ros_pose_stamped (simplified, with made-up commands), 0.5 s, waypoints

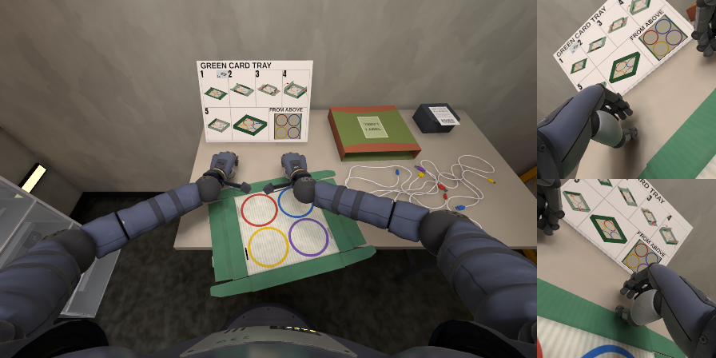R 626 -63 823, 43 6 -90, 89 12 44, 20, tips 15 29 124, 21 64 126, 4 64 125, -12 65 122, -28 67 109. L 630 128 823, 43 -6 -90, -89 13 -44, 21, tips 15 -29 125, 21 -64 126, 4 -64 125, -12 -65 122, -28 -67 109. Base. Head 0 54. Camera 122 1 1463, 58 0 -81, 0 -100 0
right_pose: {position: {x: 0.6258, y: -0.0633, z: 0.8227}, orientation: {x: 0.640, y: 0.735, z: 0.170, w: 0.146}}
right_gripper: {position: 0.0201}
right_thumb: {thumb_x: 0.0154, thumb_y: 0.0291, thumb_z: 0.1244}
right_index: {index_x: 0.0210, index_y: 0.0642, index_z: 0.1255}
right_middle: {middle_x: 0.0041, middle_y: 0.0643, middle_z: 0.1254}
right_ring: {ring_x: -0.0125, ring_y: 0.0650, ring_z: 0.1218}
right_little: {little_x: -0.0277, little_y: 0.0667, little_z: 0.1092}
left_pose: {position: {x: 0.6298, y: 0.1284, z: 0.8230}, orientation: {x: -0.639, y: 0.736, z: -0.170, w: 0.147}}
left_gripper: {position: 0.0206}
left_thumb: {thumb_x: 0.0149, thumb_y: -0.0286, thumb_z: 0.1245}
left_index: {index_x: 0.0209, index_y: -0.0642, index_z: 0.1255}
left_middle: {middle_x: 0.0041, middle_y: -0.0642, middle_z: 0.1254}
left_ring: {ring_x: -0.0124, ring_y: -0.0652, ring_z: 0.1217}
left_little: {little_x: -0.0276, little_y: -0.0666, little_z: 0.1093}
base: {forward: 0.0000, left: 0.0000, turn_left: 0.000}
head: {pan: 0.000, tilt: 0.948}

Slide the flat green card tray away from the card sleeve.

right_pose: {position: {x: 0.6175, y: -0.1001, z: 0.8212}, orientation: {x: 0.640, y: 0.735, z: 0.170, w: 0.145}}
right_gripper: {position: 0.0228}
right_thumb: {thumb_x: 0.0144, thumb_y: 0.0262, thumb_z: 0.1252}
right_middle: {middle_x: 0.0041, middle_y: 0.0653, middle_z: 0.1253}
right_ring: {ring_x: -0.0125, ring_y: 0.0649, ring_z: 0.1218}
right_little: {little_x: -0.0276, little_y: 0.0666, little_z: 0.1092}
left_pose: {position: {x: 0.6624, y: 0.0857, z: 0.8215}, orientation: {x: -0.638, y: 0.736, z: -0.170, w: 0.147}}
left_gripper: {position: 0.0217}
left_thumb: {thumb_x: 0.0152, thumb_y: -0.0272, thumb_z: 0.1247}
left_middle: {middle_x: 0.0042, middle_y: -0.0635, middle_z: 0.1252}
left_ring: {ring_x: -0.0124, ring_y: -0.0651, ring_z: 0.1217}
left_little: {little_x: -0.0276, little_y: -0.0665, little_z: 0.1092}
base: {forward: 0.0002, left: 0.0000, turn_left: 0.000}
